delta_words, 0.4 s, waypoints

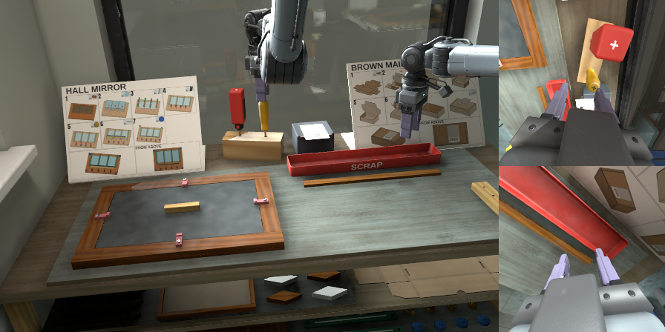R 423 538 1185, 0 100 0, 61 0 79, 51. L 13 450 1309, 0 100 -1, 20 1 98, 51. Base. Camera 671, -3 47 88, 100 6 0

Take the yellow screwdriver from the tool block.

R right 0 tipaway 0 L right 4 away 25 tipaway 0 B500500500
